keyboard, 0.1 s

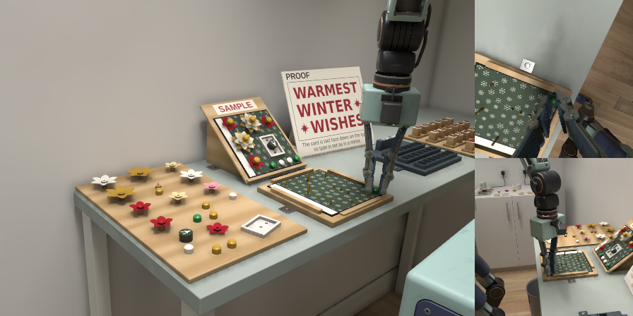R 280 326 806, 0 100 0, 98 0 -21, 13. Base. Camera 363, 1 34 94, 100 -4 0

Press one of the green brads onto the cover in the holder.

> r1 z15
